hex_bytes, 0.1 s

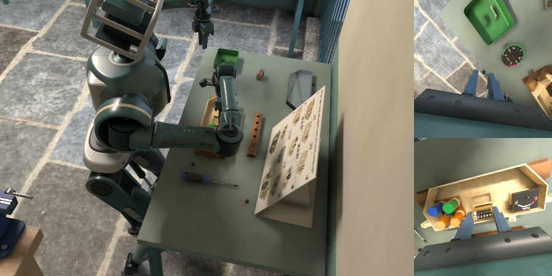R 91 1177 1195, 0 100 0, 21 0 98, 42. L 13 1106 1560, 1 100 0, 44 -1 -90, 22. Base. Camera 1256, 2 74 68, 100 -3 0

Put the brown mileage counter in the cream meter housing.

80180081E800800800A92800800800800800800CBB800800800
